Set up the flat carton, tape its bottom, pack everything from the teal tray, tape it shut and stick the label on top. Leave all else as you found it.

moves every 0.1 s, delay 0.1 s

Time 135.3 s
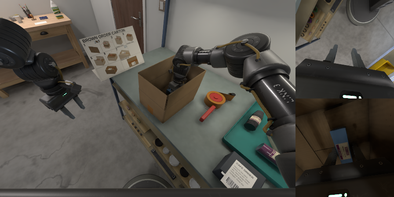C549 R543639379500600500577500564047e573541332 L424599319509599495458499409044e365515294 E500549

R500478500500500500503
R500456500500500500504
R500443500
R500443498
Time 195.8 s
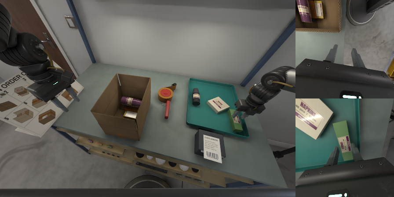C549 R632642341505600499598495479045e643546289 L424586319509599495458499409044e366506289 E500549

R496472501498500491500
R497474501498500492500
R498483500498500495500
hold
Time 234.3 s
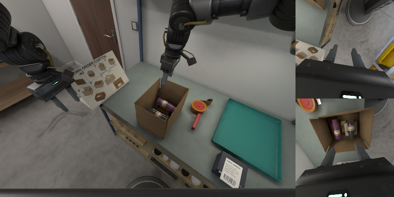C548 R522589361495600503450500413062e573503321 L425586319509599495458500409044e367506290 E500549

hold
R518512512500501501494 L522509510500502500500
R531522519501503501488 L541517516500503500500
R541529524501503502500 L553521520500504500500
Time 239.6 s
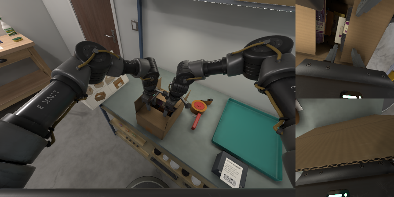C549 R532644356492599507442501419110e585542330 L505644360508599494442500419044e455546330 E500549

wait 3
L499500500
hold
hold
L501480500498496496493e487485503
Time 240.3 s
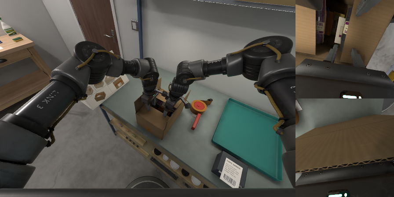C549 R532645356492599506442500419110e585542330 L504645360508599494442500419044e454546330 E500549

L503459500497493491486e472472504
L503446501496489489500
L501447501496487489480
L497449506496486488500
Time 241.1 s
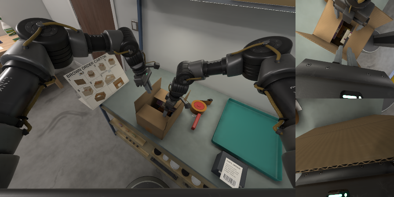C549 R532645356491599506442500419110e585543330 L501612367538592492470504405009e430532331 E500549

L479513537496486488492
R500502499 L492530529496486488500
L506538518496487490500
L515528503498491494500
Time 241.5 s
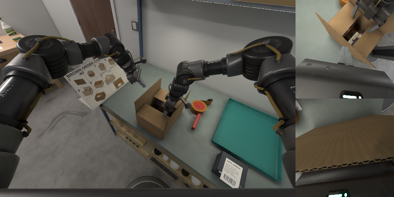C549 R532645355492599506442500419110e585543329 L495619380554584495490501400000e422542331 E500549

L519511492
L524502483
L527506478e505505500
L528515477e508510500
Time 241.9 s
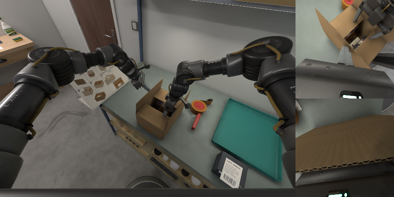C549 R532645355492599506442500419110e585543330 L503624376557582498496500400000e422550332 E500549

L526522479e511513500
L521528483499501500500
L514530488
L507529494
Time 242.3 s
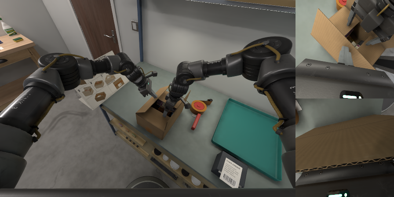C548 R532645356491599506442500419110e585543330 L512632369558582497496500400000e426555332 E500549

L502528498
L498526501
L496524502
L496517502
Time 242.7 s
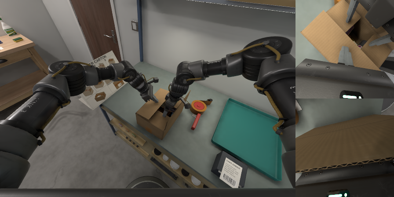C548 R532645356491599507442500419110e585543330 L514641368558581497495499400000e428562332 E500549

hold
hold
R499482499502502504500
R498461498505504508500 L496507501
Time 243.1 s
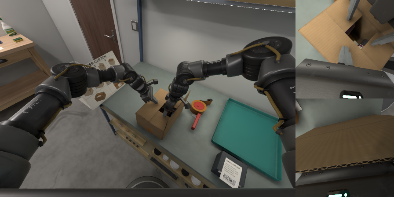C548 R532645355491599507442500419110e585543330 L514643368558581497495500400000e429564331 E500549

R498447501508503511500e535469485
R499448500508501511500e534470483
R502450497507500510500e537474480
R506454492507500510500e540480477
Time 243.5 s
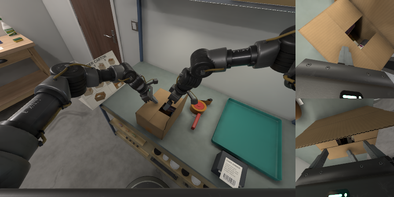C548 R531624355477596518439500421110e598532325 L513643369558581497495500400000e428564332 E500549

R514465481508500510500e549488471
R522478471508500511500e553500466
R526497466507500511500
R524512468507500511500
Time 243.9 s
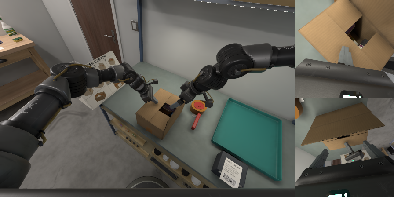C548 R538611345463589529439500421110e616527313 L514643368558581497495500400000e429564331 E500549

R513530481507499510500
R502540495507499509500
R491530506504500506500
R484513513
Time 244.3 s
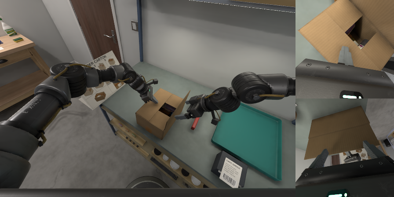C548 R542623338452580537439500420110e633543302 L513643369558581497495500400000e428564332 E500549

R476504519e478499523
R473508521
R473516522
R476523519
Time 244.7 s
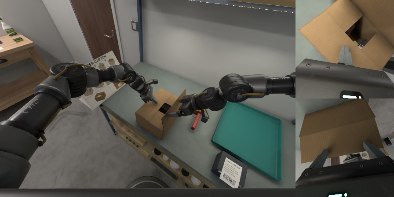C548 R534626345451579537439500421110e627547309 L513643369558581498496500400000e429564332 E500549

R482528514
R489531508
R496529503
R501526500
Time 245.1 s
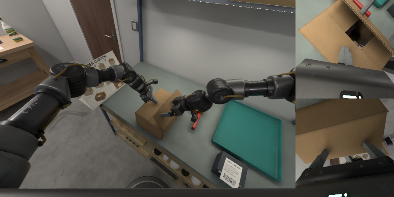C548 R527635350450578538439500421110e619554314 L513643369558581498496500400000e429564331 E500549

R504523498
R506520497 L500505500500500501524
R506515497e500505499 L504497499
R505510497 L510488496499500501540
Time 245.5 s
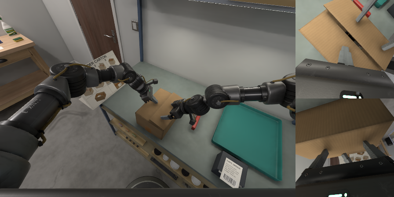C548 R528641350450578538439500420110e620560314 L514642369558581498496500400006e429564331 E500549

L518487489499501501532
L523493484500501501528
L523501483
L518506486
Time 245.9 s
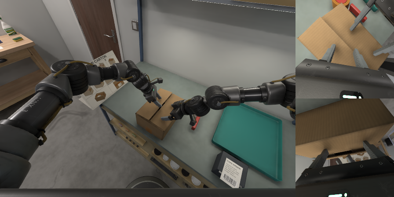C549 R528642349450578538440500420110e620560313 L520638364557582498495500400056e431561332 E500549

L511513492
L505518497
L501515500
hold
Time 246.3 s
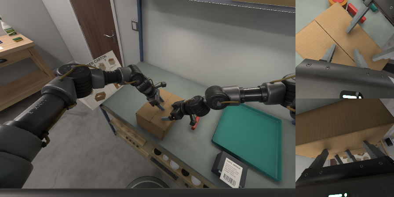C548 R529642349451578538439500420110e620560314 L524643362557582498496500400056e434564331 E500549

hold
R521498502500489493492
R540493504501477486484
R552490505502471483500e516465490 L500506500
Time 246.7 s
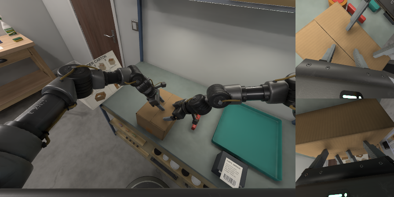C548 R534642350452581534447504415105e621558313 L524643362558582497495500400056e435565331 E500549

R552489504501469484488e512467491
R552488504500468486500e509468492 Le502499500
R551488505499468487492
R551488505499467488500
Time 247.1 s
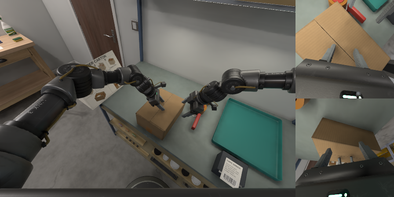C548 R554637351459590516491513401079e626545309 L524642362558582498495500400056e434565331 E500549

R551490504498467490491e502485497
R551496504498467492500e497492501
R549507503497467493497e492499507
R538523502496466494500e484511516
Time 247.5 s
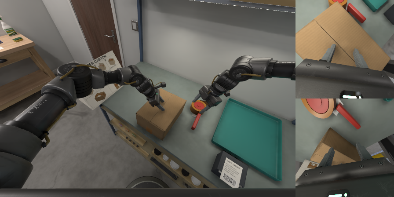C548 R574634353468595497537510408065e627538308 L524643362558582498495500400056e434564331 E500549

R525538500495466495500e473524524
R512548498495466497500e465534528
R505547498495468498500e462535526 Le502503500
R501532498496479499500e472525517
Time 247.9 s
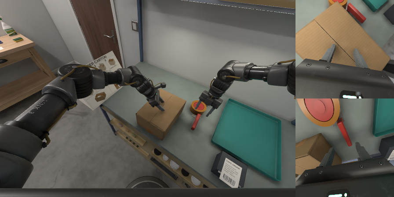C549 R583651352479595479576502435066e617548316 L524645362557582497495500400056e435566331 E500549

R501515499
hold
hold
hold
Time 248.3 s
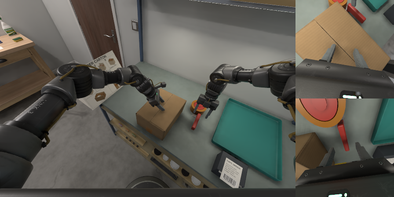C548 R583655352483595474584500445066e610553320 L524643362558582498495500400056e434564331 E500549

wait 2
R500501501
R500501501
hold
R500501501
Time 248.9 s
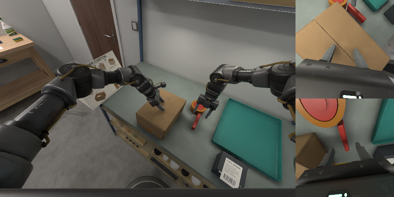C548 R583655352483595474584500445066e610553320 L524643362558582497495500400056e434564331 E500549

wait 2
R500519501500501500500
R499538500
R500545499500501500500
R500539501
